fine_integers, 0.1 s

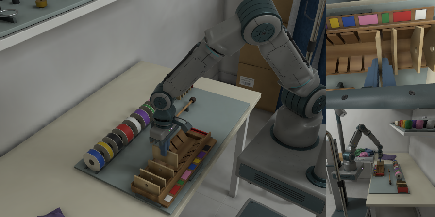R 388 318 120, 0 0 -100, -10 100 0, 5. Base. Camera -145 1001 897, 51 -65 -57, -79 -61 -2
38767,31847,11956,-1546,31371,10,519,0,0,0

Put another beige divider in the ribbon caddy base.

38573,32264,11541,-1567,31375,72,19,2,0,-1
